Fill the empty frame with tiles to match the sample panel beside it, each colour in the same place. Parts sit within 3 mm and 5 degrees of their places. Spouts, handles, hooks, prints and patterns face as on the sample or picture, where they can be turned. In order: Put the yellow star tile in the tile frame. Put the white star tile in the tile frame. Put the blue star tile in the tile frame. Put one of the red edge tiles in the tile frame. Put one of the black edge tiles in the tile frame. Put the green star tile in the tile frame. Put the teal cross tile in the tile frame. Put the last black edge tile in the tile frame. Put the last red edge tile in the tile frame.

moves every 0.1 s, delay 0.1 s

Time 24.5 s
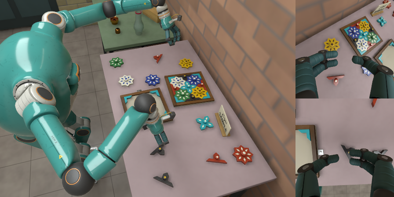C551 R517705366528596503529494404021t500479629i512518630m488518630e453666309 L542689502544583466460484410031t500525630i512477630m488477630e450665543

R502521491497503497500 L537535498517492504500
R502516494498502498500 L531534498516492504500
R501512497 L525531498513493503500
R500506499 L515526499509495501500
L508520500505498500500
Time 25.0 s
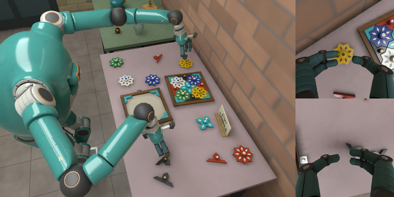C551 R519715361532595495523487403021t500480629i512519630m488519630e451669308 L559707502538592496472508404031t500525630i512477630m488477630e464662517

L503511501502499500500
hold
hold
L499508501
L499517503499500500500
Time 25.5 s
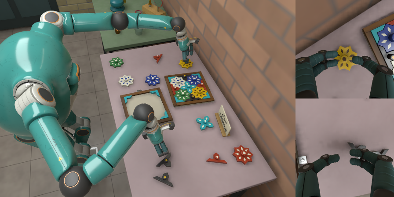C551 R519715361532595495523487403021t500480629i512519630m488519630e451669308 L561713503538593501474512404031t500525630i512477630m488477630e466663512

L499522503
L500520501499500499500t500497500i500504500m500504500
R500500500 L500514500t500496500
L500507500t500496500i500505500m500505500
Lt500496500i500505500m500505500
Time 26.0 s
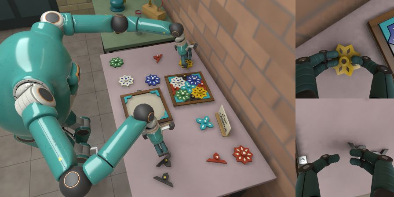C551 R519715361532595495523487403021t500480629i512519630m488519630e451669308 L561722504538592500474511404026t500522630i512479630m488479630e465668514

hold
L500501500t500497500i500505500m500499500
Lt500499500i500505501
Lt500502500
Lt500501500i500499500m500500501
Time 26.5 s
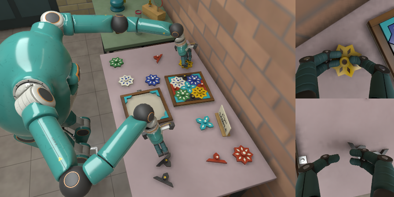C551 R519715361532595495523487403021t500480629i512519630m488519630e451669308 L561722503538592500474511404017t500518630i512486630m488482630e465668513

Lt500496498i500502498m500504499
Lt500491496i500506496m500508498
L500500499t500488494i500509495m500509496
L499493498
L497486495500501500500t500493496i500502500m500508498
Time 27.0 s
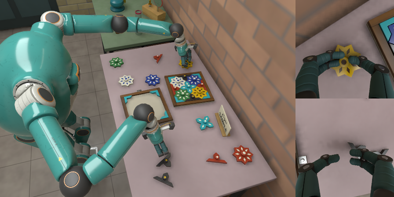C551 R519715361532595495523487403021t500480629i512519630m488519630e451669308 L561722503538592500474511404011t500516629i512493627m488482630e465668513

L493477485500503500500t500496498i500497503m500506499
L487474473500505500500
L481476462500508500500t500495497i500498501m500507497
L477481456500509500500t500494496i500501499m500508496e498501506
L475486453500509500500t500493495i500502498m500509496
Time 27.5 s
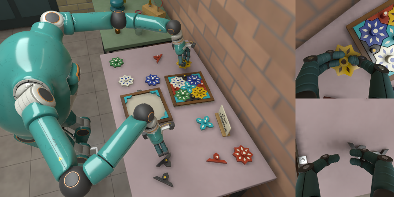C551 R519715361532595495523487403021t500480629i512519630m488519630e451669308 L555711490538592497465511407012t500516630i512492629m488482631e464665518

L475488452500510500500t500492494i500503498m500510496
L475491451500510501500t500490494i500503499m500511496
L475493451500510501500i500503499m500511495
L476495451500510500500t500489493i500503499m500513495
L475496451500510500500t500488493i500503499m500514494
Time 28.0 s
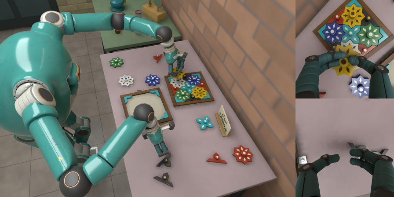C551 R519715361532595495523487403021t500480629i512519630m488519630e451669308 L542706463537592491449512415009t500515630i512495627m488482631e465665516

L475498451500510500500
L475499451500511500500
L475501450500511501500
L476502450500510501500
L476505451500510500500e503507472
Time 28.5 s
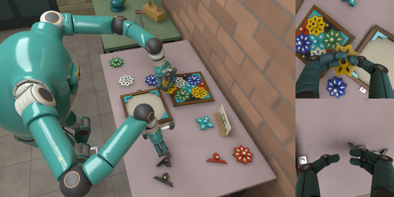C551 R519715361532595495523487403021t500480629i512519630m488519630e451669308 L529705436535592484434512426008t500515630i512498626m488482631e467666506

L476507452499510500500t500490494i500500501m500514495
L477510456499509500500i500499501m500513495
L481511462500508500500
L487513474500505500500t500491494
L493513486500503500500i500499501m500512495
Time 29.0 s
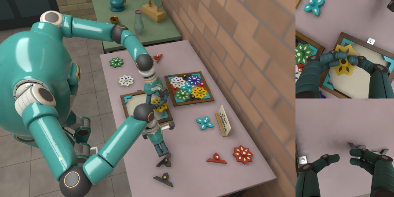C551 R519715361532595495523487403021t500480629i512519630m488519630e451669308 L518710412532592478423512438008t500515630i512497627m488482631e468669492

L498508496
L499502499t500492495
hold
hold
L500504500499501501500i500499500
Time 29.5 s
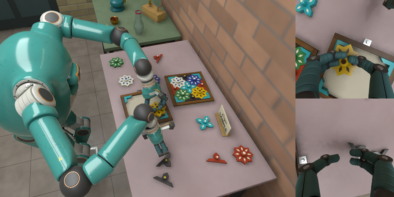C551 R519715361532595495523487403021t500480629i512519630m488519630e451669308 L517713410531592478422512439008t500515631i512497627m488482631e468670489

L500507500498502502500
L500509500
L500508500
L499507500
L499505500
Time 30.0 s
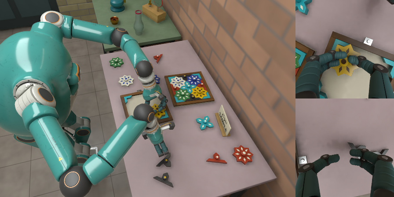C551 R519715361532595495523487403021t500480629i512519630m488519630e451669308 L517717410529592476421509440009t500515631i512496627m488482631e467673490

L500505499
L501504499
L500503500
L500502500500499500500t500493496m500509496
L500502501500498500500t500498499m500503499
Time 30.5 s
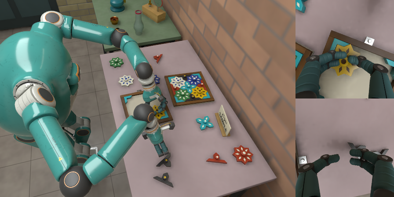C551 R519715361532595495523487403021t500480629i512519630m488519630e451669308 L517719410529592476421509440009t500515631i512496627m488482631e467674490

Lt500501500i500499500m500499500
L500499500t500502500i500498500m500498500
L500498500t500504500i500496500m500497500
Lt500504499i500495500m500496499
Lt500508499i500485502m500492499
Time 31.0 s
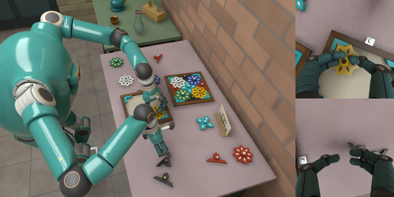C551 R519715361532595495523487403021t500480629i512519630m488519630e451669308 L517719410530592476422509439013t500517631i512494627m488480632e467674490

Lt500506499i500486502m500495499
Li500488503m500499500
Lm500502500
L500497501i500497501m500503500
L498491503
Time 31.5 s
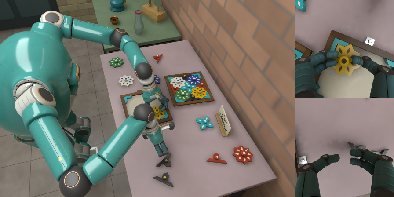C551 R519715361532595495523487403021t500480629i512519630m488519630e451669308 L517719410530592476422509439031t500525630i512478630m488476631e467674490

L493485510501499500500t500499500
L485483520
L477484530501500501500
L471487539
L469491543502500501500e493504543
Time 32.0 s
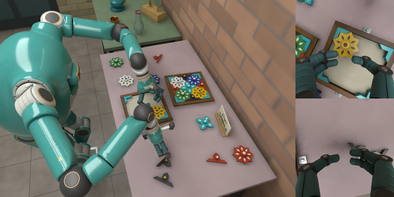C551 R519715361532595495523488403021t500480629i512519630m488519630e451669308 L509711420530593477422510438030t500524630i512477631m488477631e467671499

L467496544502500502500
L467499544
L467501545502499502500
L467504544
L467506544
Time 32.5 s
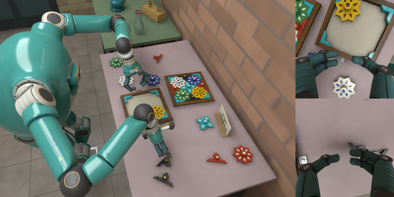C551 R519715361532595495523488403021t500480629i512519630m488519630e451669308 L491710443528594480422510438029t500524630i512477631m488477631e461673522

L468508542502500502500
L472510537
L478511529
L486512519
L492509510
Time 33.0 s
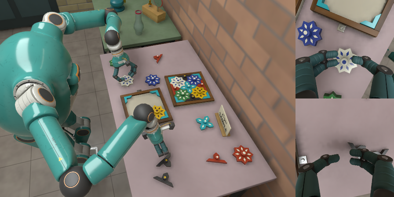C551 R519715361532595495523488403021t500480629i512519630m488519630e451669308 L476715462527594482422510438029t500524630i512477631m488477631e448675542

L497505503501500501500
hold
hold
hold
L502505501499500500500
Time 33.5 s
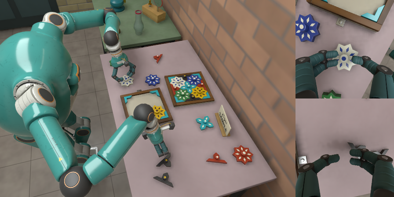C551 R519715361532595495523487403021t500480629i512519630m488519630e451669308 L475717463526595482422510438029t500524630i512477631m488477631e446676545

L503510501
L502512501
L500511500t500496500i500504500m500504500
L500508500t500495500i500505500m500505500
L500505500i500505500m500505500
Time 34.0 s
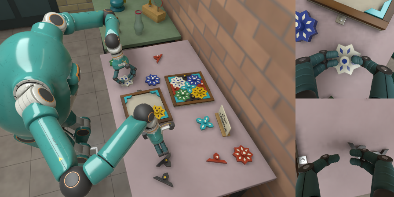C551 R519715361532595495523487403021t500480629i512519630m488519630e451669308 L476722464526595482422510438026t500522630i512479630m488479631e444678545

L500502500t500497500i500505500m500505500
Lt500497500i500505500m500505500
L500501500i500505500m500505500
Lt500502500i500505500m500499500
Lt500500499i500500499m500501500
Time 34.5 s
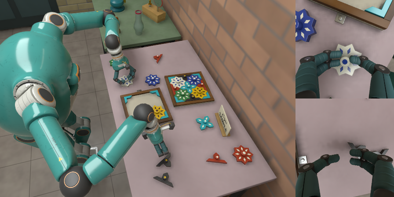C551 R519715361532595495523487403021t500480629i512519630m488519630e451669308 L476722464526595482422510438017t500519630i512486631m488484631e444679545

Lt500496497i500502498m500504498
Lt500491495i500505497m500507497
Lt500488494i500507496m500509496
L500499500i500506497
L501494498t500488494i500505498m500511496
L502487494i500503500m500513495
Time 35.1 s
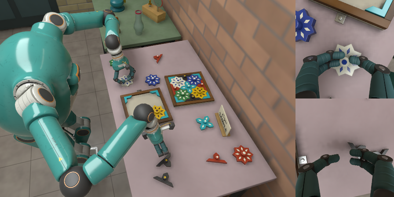C551 R519715361532595495523487403021t500480629i512519630m488519630e451669308 L476722464526595482422510438012t500517629i512493627m488483630e444679545

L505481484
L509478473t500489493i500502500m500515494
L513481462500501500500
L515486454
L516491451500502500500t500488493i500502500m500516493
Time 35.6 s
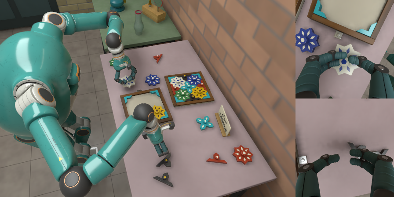C551 R519715361532595495523487403021t500480629i512519630m488519630e451669308 L480713453526595481422509438009t500516630i512497626m488483631e454676535

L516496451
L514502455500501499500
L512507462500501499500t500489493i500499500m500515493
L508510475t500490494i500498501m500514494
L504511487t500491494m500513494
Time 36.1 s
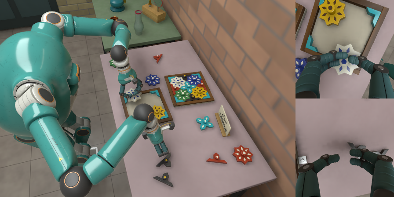C551 R519715361532595495523487403021t500480629i512519630m488519630e451669308 L488713428526595481420510440008t500516630i512498626m488483632e465674511

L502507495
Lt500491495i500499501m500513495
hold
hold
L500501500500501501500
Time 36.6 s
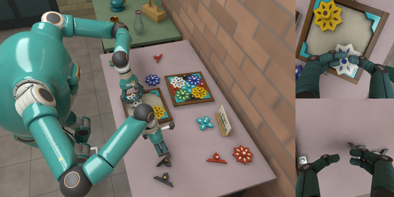C551 R519715361532595495523487403021t500480629i512519630m488519630e451669308 L489716425526595481420510441009t500516631i512496627m488483632e465676508

L499503500500501502500
L499503500t500492495
L500502500m500512495
L500503500i500499501
L500505500
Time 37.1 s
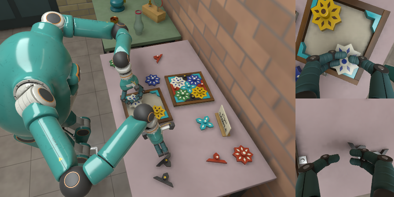C551 R519715361532595495523487403021t500480629i512519630m488519630e451669308 L489717425524595481420508441009t500516631i512496628m488483632e465676508

L500505500
L500505500
L499504500
L499502500500499500500t500494497m500509496
L500500500500498500500t500498499m500503499
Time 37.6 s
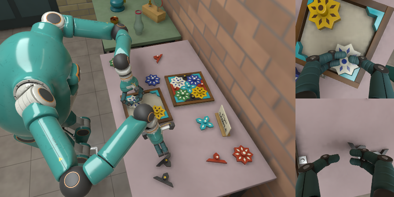C551 R519715361532595495523487403021t500480629i512519630m488519630e451669308 L489720425524595481420508441010t500516631i512495628m488483632e464678508

Lt500501500i500499500m500499500
Lt500502500i500498500m500498500
L500499500t500504500i500496500m500497500
Lt500504499i500495500m500496499
Lt500508499i500485501m500492499
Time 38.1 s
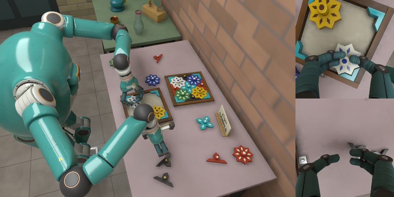C551 R519715361532595495523487403021t500480629i512519630m488519630e451669308 L489719425524595481421508440015t500520631i512493628m488481632e465678508

Lt500505499i500486502m500496499
Lt500503499i500488502
Lt500500499m500501499
hold
L500497501t500499500
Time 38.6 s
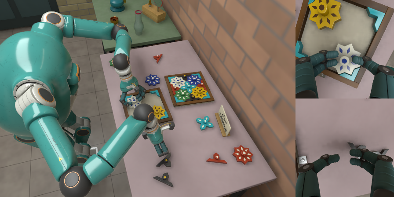C551 R519715361532595495523487403021t500480629i512519630m488519630e451669308 L489719425524595481421508440031t500525630i512478630m488476631e465678508

L501491502500499500500
L505485508500498500500
L509482516500497500500
L515482526500495499500
L520485535500494499500e493494526
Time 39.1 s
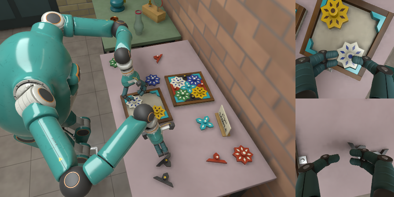C551 R519715361532595495523487403021t500480629i512519630m488519630e451669308 L492713430525595482423508437030t500524630i512477630m488477631e465675510

L523491541500493499500
L525497543500492498500
L525502542499492498500
L524504542499492499500
L522508539500493499500
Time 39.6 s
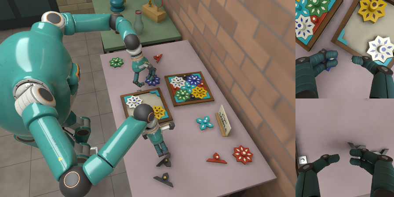C551 R519715361532595495523487403021t500480629i512519630m488519630e451669308 L503710450530594484431510428030t500524630i512477630m488477631e459673526

L519511533500494498500
L515512525500495499500
L509511515
L504509507
hold
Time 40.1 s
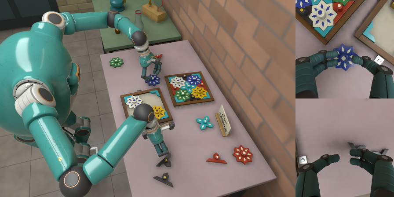C551 R519715361532595495523487403021t500480629i512519630m488519630e451669308 L512716466533594487439510422030t500524630i512477630m488477631e454674535

hold
hold
L501505500500499499500
L502511501
L501514501
L501512500t500496500i500504500m500504500
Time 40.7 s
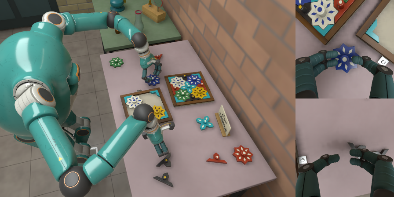C551 R519715361532595495523487403021t500480629i512519630m488519630e451669308 L512718467534593488440511421030t500524630i512477630m488477631e453676535

L500508499t500495500i500505500m500505500
L500505499m500505500
Lt500497500i500505500m500505500
Lt500498500i500505500m500505500
Lt500498500i500505500m500505500
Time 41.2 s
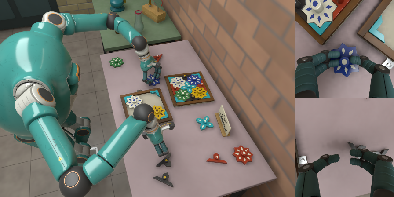C551 R519715361532595495523487403021t500480629i512519630m488519630e451669308 L513722467534593488440511421020t500519630i512482630m488482630e452678535

Lt500502500i500505500m500499500
Lt500501500i500499500m500501500
Lt500496497i500502498m500503498
Lt500491496i500505497m500507497
Lt500488494i500508496m500509496
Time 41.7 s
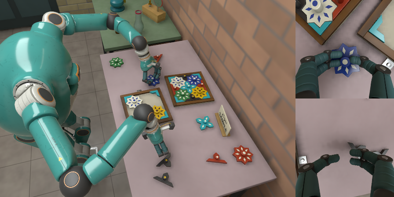C551 R519715361532595495523487403021t500480629i512519630m488519630e451669308 L512722467534593488440511421016t500519629i512487630m488484630e452678535

L500500500
L500495499t500489494i500505498m500512496
L500489496
L500481488t500489494i500502500m500514495
L499478478t500490495m500513495
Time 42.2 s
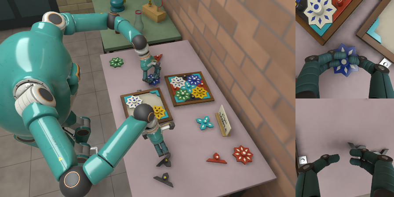C551 R519715361532595495523487403021t500480629i512519630m488519630e451669308 L512719466533593488440511421010t500516630i512495626m488483631e453677535

L498479466500501499500t500494496i500498502m500511496
L497483458t500493496i500498502
L498489454501501500500t500492495i500499501m500512495
L498495453t500490494i500501499m500513494
L497502458500501500500t500489493i500503498
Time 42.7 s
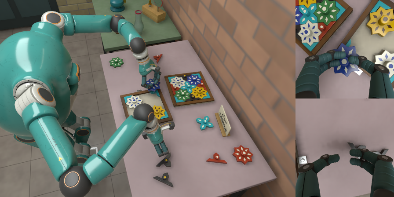C551 R519715361532595495523487403021t500480629i512519630m488519630e451669308 L512711445534593487439512422010t500516630i512494628m488483631e462672521

L498507466m500514494
L499511479t500488493i500503499m500515493
L499511489
L499507496500501500500
hold
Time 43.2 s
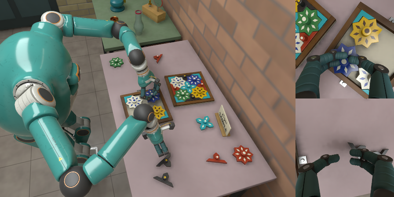C551 R519715361532595495523487403021t500480629i512519630m488519630e451669308 L511715432533593487438511422008t500516630i512498626m488483632e465674507

Lt500490494i500499501m500514494
hold
L500500500t500491495i500498502m500513495
L500501500499500501500
L500503500498500502500m500512495
L500505500498500502500t500492495
L500506501i500499500e499508500
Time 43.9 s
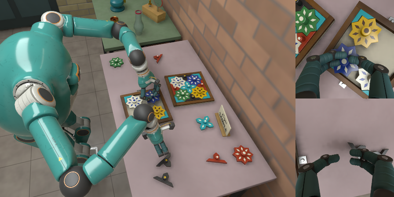C551 R519715361532595495523487403021t500480629i512519630m488519630e451669308 L511716432532594485437510423009t500516631i512496628m488483632e465674508

L500506501
L500506500i500499500m500511495
L501503500500499500500
L500503501t500494496m500509496
L500501501500499500500t500498499m500503499
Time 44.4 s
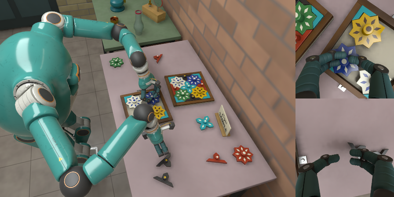C551 R519715361532595495523487403021t500480629i512519630m488519630e451669308 L511719432531594485438508422010t500516631i512495628m488483632e465677508

L500500500500498500500t500501500m500499500
L500499500t500502500i500498500m500498500
Lt500503500i500496500m500497500
L500499500t500504499i500495500m500496499
Lt500507499i500485502m500492499
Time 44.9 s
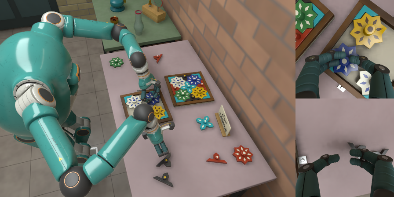C551 R519715361532595495523487403021t500480629i512519630m488519630e451669308 L511719432532594485439508421014t500518631i512494628m488481632e465677508

Li500486502m500496499
Lt500503499i500488502m500499499
hold
hold
L500495502
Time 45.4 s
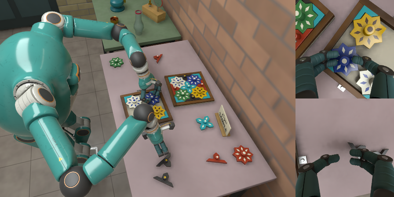C551 R519715361532595495523487403021t500480629i512519630m488519630e451669308 L511719432532594485439508421030t500525630i512478630m488476631e465677508

L500489506
L502484517500498499500
L504483530501496499500t500497500i500501501m500502500
L505485542501494500500t500497499i500501500m500502499
L506488550501494500500t500498500m500501500
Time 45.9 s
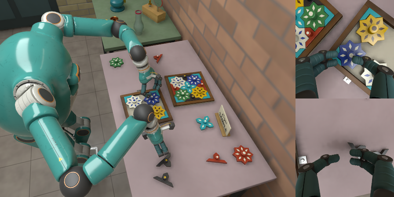C551 R519715361532595495523488403021t500480629i512519630m488519630e451669308 L512713439533594487442509419030t500524630i512478630m488477631e464674513

L506492554501493500500t500498499i500502499m500502499
L507496555501493499500t500494498i500505498m500505498
L507498555501493499500t500490496i500508497m500508497
L506500554501493500500t500502501i500499501m500499501
L506501554501493500500t500500501i500501500m500501500
